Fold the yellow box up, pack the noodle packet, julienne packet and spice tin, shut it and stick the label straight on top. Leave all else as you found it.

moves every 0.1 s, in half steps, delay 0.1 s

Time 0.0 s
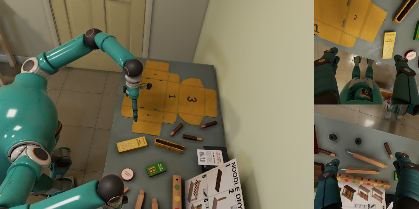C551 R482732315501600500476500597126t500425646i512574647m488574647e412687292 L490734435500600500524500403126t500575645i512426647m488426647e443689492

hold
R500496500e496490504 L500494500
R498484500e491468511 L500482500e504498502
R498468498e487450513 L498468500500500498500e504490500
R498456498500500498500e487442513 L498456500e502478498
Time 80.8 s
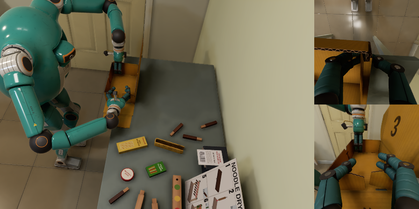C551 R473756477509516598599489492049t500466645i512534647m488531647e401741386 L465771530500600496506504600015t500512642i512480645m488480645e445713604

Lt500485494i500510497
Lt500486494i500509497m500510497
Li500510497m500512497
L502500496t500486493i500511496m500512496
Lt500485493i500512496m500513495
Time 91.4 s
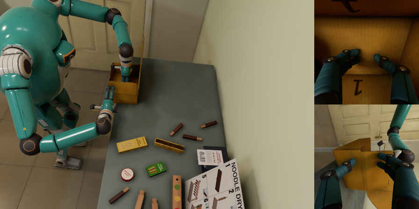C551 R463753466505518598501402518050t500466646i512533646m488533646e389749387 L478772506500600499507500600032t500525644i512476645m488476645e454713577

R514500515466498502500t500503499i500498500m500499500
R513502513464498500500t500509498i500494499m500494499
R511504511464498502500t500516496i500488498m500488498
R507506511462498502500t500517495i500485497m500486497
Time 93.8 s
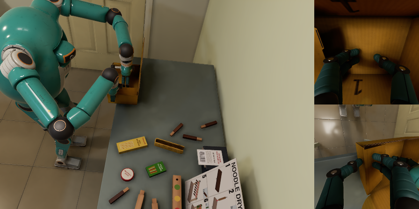C551 R466757471502593538502462593021t500482644i512520646m488520646e424719389 L478772506501600499507501600032t500525644i512476646m488476646e454713577

hold
L500504500t500501501i500499501m500499501
R498508500496500502500m500499500 L500506500
R498514502486500502500t500497501i500501500m500501500 L498512502t500502501
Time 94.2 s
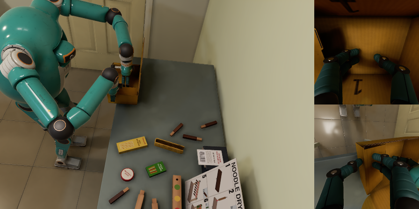C551 R466757471502593537502463593021t500482644i512520646m488520646e424719389 L478772506501600499507501600033t500526645i512475646m488475646e454713577

R496520502476500503500t500492502i500504501m500505501 L497520506500500502500i500498500m500498500
R496522504472500503500t500491502i500506501m500506501 L495526509
R496524504474498503500t500493501i500505501m500505501 L495530509502498504500
R499522506482498504500i500503501m500503501 L495530507
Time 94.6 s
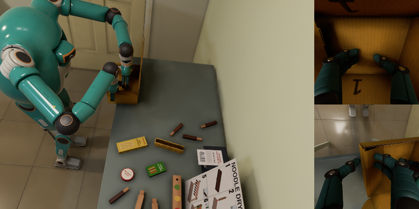C551 R466759471502597524503476597031t500476645i512524646m488524646e430717394 L478772506501600499507501600033t500525644i512474646m488474646e454713578

R499522508488500503500i500502501m500502501 Li500500501
R499526508488500501500 L495530507502500502500t500503501m500500501
R499528508490500501500
R501530506490498501500
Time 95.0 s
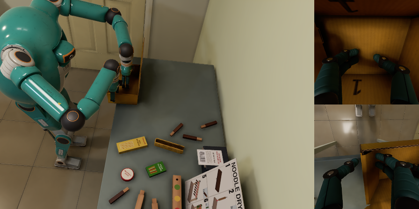C551 R465764473501599512503488599038t500472645i512528647m488528647e434717399 L478772506501600499507501600033t500524644i512474645m488474645e454714578

R500534504490498501500t500505500 Lt500502501i500501501m500501501
R500534504492500503500i500499500m500499500
R500528500492500503500t500505500 Lt500501501
R500516496494500501500t500502500
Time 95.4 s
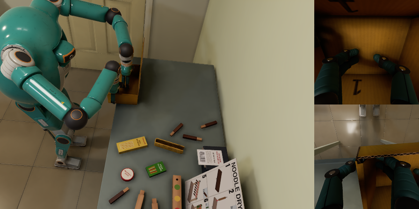C551 R465770474500600506503494600035t500476646i512528647m488528647e436720402 L478772506501600499507501600033t500525644i512474645m488474646e454714578

R501508494t500507498i500493498m500493498
R501504494498500500500t500515494i500486496m500486496
R501502494t500521490i500481494m500481494
R501500494t500518492
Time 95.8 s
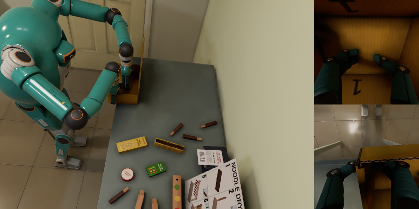C551 R465772472500600504503496600025t500482644i512524646m488524646e436721403 L478772506501600499507501600033t500525644i512474645m488474646e454714578

R501500494t500518492i500483495m500483495
Rt500517493
Rt500516493i500489497m500488497
Ri500490497
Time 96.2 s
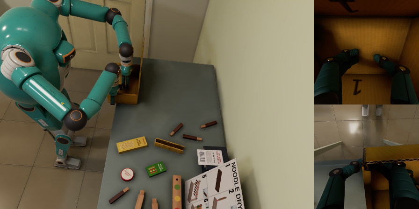C551 R465773471499600503503497600008t500489642i512515644m488515644e435721402 L478772506501600499507501600033t500525644i512474645m488474646e454714578

Rt500515493i500490497m500491497
Rt500515493m500491497
Rt500516493i500489497m500489497
Ri500489496m500489496 Lt500501501
Rt500517492i500488496m500488496
Rt500518491i500488495m500488495
R502498502i500487495m500487495
hold
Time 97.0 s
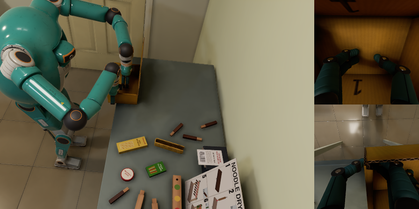C551 R465772471500600503503497600004t500491643i512512645m488512645e435721402 L478772506501600499507501600033t500525644i512475645m488475645e454714578

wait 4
L497506506
R506498501 L499484506
R516498500 L507462509498500498500i500499501
R526500499 L518446514495500494500t500502500i500498500m500498500
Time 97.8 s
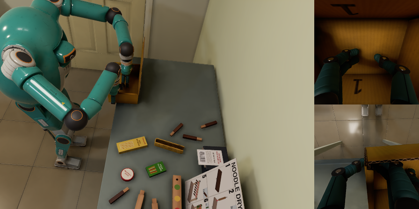C551 R466772471500600504503496600003t500491643i512512645m488512645e435721402 L478769507500600500507500600035t500526645i512475646m488475646e454713578

R540504500 L525448521495498492500
R556506498500502500500 L529450523495498492500i500499500
R562504497 L531452523495500492500
R562504497 L531452525493500493500
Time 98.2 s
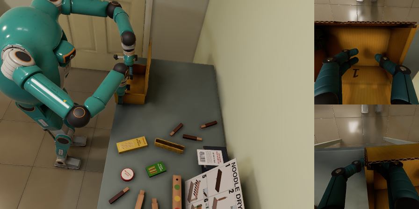C551 R475772471500600504503496600003t500491643i512512645m488512645e437719405 L483759511505600496506503600038t500528645i512473646m488473646e454707583

R562504499500502500500 L529452525493498491500
R558504500t500513493i500490496m500490496 L527454523495498491500
R540504498t500505498i500497499m500496499 L520470516
R520508498t500499500i500501500m500501500 L511486507498500498500
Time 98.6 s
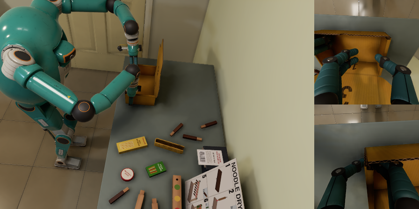C551 R488772470499600504504496600004t500491643i512512645m488512645e441718411 L489747516512599492506508600038t500528645i512473646m488473646e454701589

Rt500498500i500502500m500502500 L502496502
R500504500t500497500i500503500m500503500
R498494500t500496500i500504500m500504500 L500504500
R500476500t500491501i500508501m500508501
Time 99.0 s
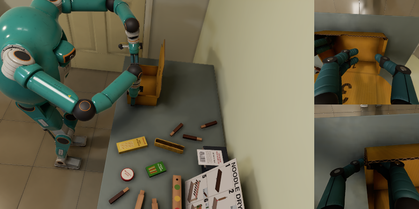C551 R491772470500600504504496600009t500488644i512515645m488514645e442718412 L491745517513599490506509599038t500528645i512473646m488473646e453701590

R504444500t500492501i500505501m500506501
R506418499498500500500t500494501
R518416496t500497501m500501501
R533430492
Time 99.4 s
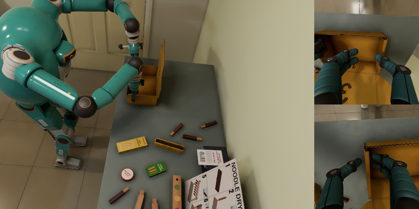C551 R492758470500600503504497600024t500480645i512520646m488521646e444712412 L491745517513599491506509599038t500528645i512473646m488473646e453701590

R549460485496500500500
R554488480494500501500t500499500i500501500
R540508483
R521518492498500498500
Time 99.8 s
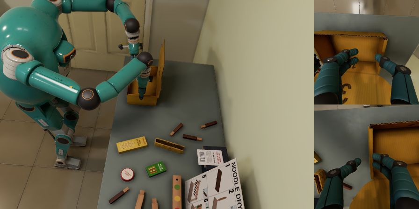C551 R502751466499600501505499600025t500478645i512520646m488521647e447705417 L491745517513599491506509599038t500528645i512473646m488473646e453701590

R509524495
R502526498
hold
R498522498i500501501m500502501
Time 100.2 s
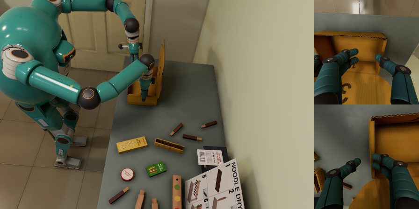C551 R504753466501600501504499600024t500478645i512520645m488519645e448706418 L490745517513599491506509599038t500528645i512473646m488473646e453700590

Ri500502502m500503502
Ri500503503m500504502
Rm500505503
Ri500504503
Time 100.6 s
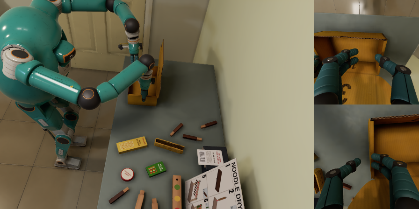C551 R504753466501600501504499600023t500478645i512519645m488518645e448706418 L490746517513599491506509599038t500528645i512473646m488473646e453701590

Rm500506503
Ri500505503
Ri500505503m500507503
Ri500505503
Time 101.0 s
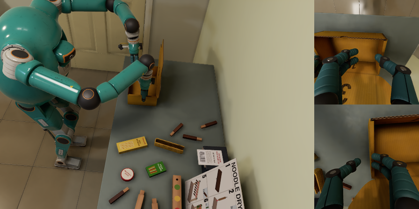C551 R504753466501600501504498600024t500478645i512519646m488519646e448706418 L490746517513599491506509599038t500528645i512473646m488473646e453701590

Ri500505503
R496512496i500505503m500507502 L494498505500498500500t500506500i500494500m500494500
R486482498 L467494526502490504500t500514500i500486500m500486500
R468454498t500495500i500510502m500512502 L437488545503482508500t500519500i500481500m500481500e483488548
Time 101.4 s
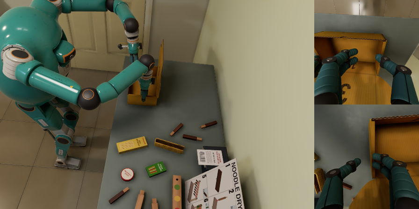C551 R504753466501600501505499600026t500478645i512521647m488521647e448706418 L490745517513599491505509599040t500529645i512472646m488472646e453701591

R441448498t500487500i500514499m500514499e485462459 L422484555503480508500i500485500
R417466497t500479500i500518498m500517498e476464446 L418486555505478509500
R407482492t500481500i500516498m500514498e472478445 L419488553505478511500t500503500
R405490493i500510499e470476447 L423490553503480510500
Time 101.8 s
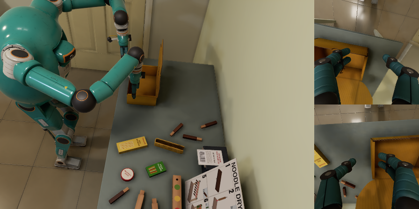C551 R489743465501600500504500600059t500462646i512538648m488539647e445700410 L472742530508600496488505599077t500548645i512454646m488454646e448698602

R405490495e470476451 L424490555503480510500
R403488495e473484457 L425488553505480509500
R401490495500498504500 L438492543505482509500
R403488493 L455494531503486508500
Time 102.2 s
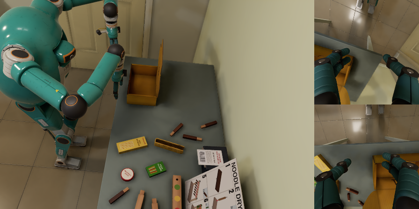C551 R471741464501600500504500600073t500454645i512545647m488544646e438695399 L457740541503600499474502597078t500548645i512453646m488453646e442696614

R405488493 L478496517
R413490494500500502500
R447494498
hold
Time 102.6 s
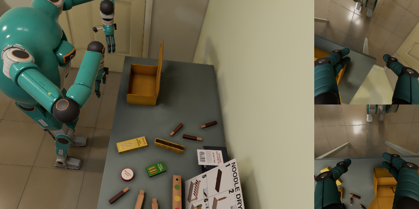C551 R449738463501600500503500600073t500454645i512545647m488545646e433693392 L451738545500600500468500595078t500548645i512453646m488453646e439694618

hold
hold
hold
hold
L498500500
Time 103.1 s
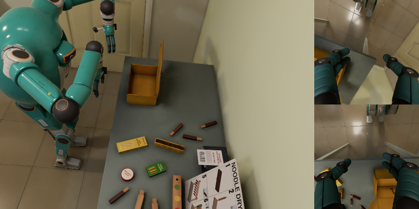C551 R448738463500600500503500600073t500454645i512545647m488545646e433693392 L451739545500600500469500595078t500548645i512453646m488453646e439694618

R498500500
hold
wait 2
B500499500
B502496498
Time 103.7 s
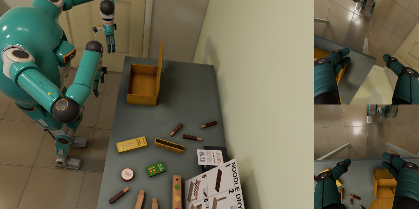C551 R448738463500600500503500600073t500454645i512545647m488545646e432693392 L451738545500600500469500595078t500548645i512453646m488453646e439694618

R500502498 B504491496
B505486494
B506482492
B508478491
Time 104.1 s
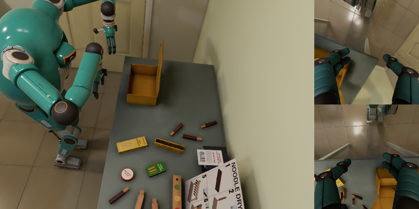C551 R449738459500600500504500600073t500454645i512545647m488545646e432693387 L452739541500600500470500595078t500548645i512453646m488453646e441694613

R500500500 B510475490
B511472488
B511469486
B512467486
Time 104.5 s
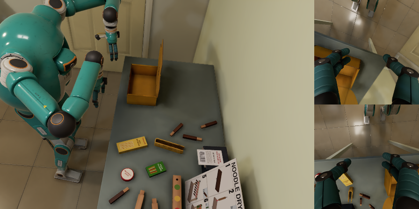C551 R450738447500600500507500600073t500454645i512545647m488545646e432693374 L456738529500600500472500596078t500548645i512453646m488453646e448694600

B513465485
B514464485
L500502500 B514463484
B513463484
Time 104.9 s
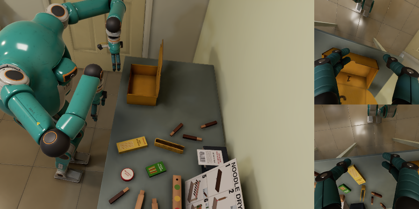C551 R453738426500600500512500599073t500454645i512545647m488545646e431693356 L463739507500600500477500597078t500548645i512453646m488453646e457694580

B513464484
B513465485
B513466485
B512467486
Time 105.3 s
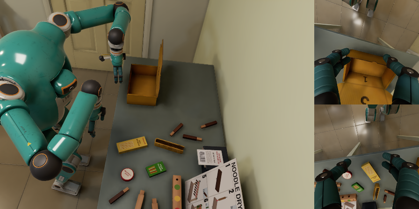C551 R454738405500600500517500599073t500454645i512545647m488545646e429693336 L468739486500600500482500598078t500548645i512453646m488453646e466694559

B511470487
B510473489
B509476490
B508480491
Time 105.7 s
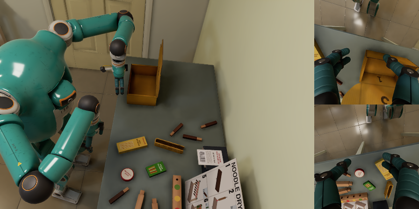C551 R454738387500600500521500598073t500454645i512545647m488545646e427693320 L471739468500600500486500599078t500548645i512453646m488453646e473694541

B506484493
B504488495
B503493497
hold
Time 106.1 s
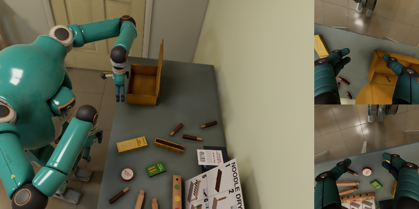C551 R454738378500600500523500597073t500454645i512545647m488545646e425693311 L473739458500600500488500599078t500548645i512453646m488453646e476694531

hold
hold
hold
hold
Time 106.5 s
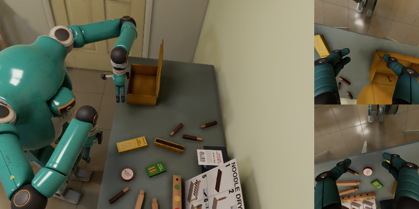C551 R455738377500600500523500597073t500454645i512545647m488545646e425693311 L474739457500600500488500599078t500548645i512453646m488453646e476694531

hold
hold
R542502501500488496500
R585506501501476494500
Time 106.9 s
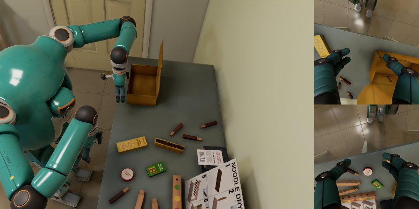C551 R454738377500600500523500597073t500454645i512545647m488545646e425693311 L473739457500600500488500599078t500548645i512453646m488453646e476694531

R601508501501472494500
R603506501501472492500
R601506501501472492500
R599506499499472492500
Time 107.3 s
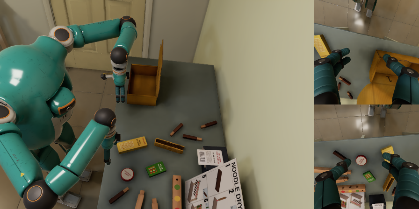C551 R475739377504600501504499600073t500454645i512545647m488545646e432696316 L474739457500600500488500599078t500548645i512453646m488453646e476694531

R599506499499472490500
R601506501501472490500
R601508501501472492500
R599508501501472492500
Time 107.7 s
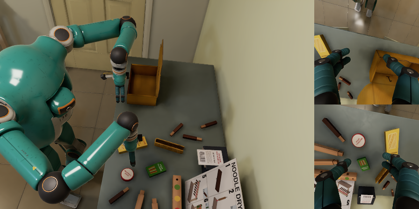C551 R494741377509600502485499599073t500454645i512545647m488545646e440697324 L473739457500600500488500599078t500548645i512453646m488453646e476694531

R589516500501474492500
R574528500501476492500
R556546500499486494500
R538560502500496496500
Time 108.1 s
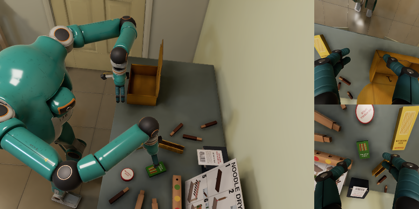C551 R516745377513599506463499593073t500454645i512545647m488545646e447699334 L473739457500600500488500599078t500548645i512453646m488453646e476694531

R524568501e506526515
R516566500
R508542501
hold
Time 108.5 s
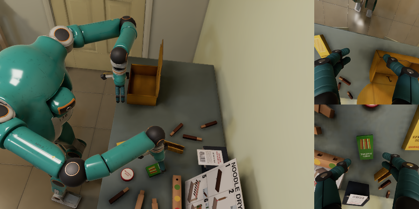C551 R523757377514599506462500592073t500454645i512545647m488545646e449704339 L473739457500600500488500599078t500548645i512453646m488453646e476694531

hold
hold
hold
R495520494500496502500
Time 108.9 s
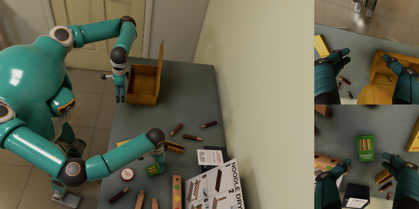C551 R523760377515599506462500592073t500454645i512545647m488545646e449705339 L473739457500600500488500599078t500548645i512453646m488453646e476694531

R493540491498492504500
R493544495
R498534500
R500532500
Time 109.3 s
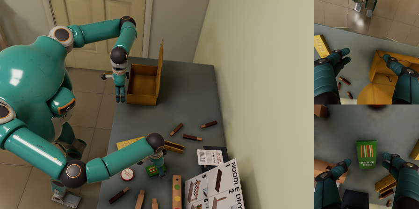C551 R522767375513599506459500591073t500454645i512545647m488545646e448709339 L473739457500600500488500599078t500548645i512453646m488453646e476694531

R500530498
R500518500
hold
hold
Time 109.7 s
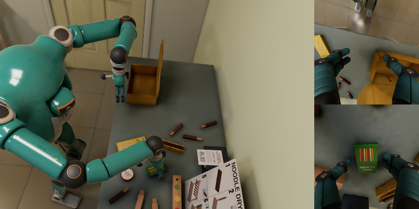C551 R522772376513599506459500591073t500454645i512545646m488545646e448711340 L473739457500600500488500599078t500548645i512453646m488453646e476694531

R500508498
Rt500504500i500495500m500495500
R500504498t500505500
R500500498t500505500i500494500m500495500
Rt500505500m500495500
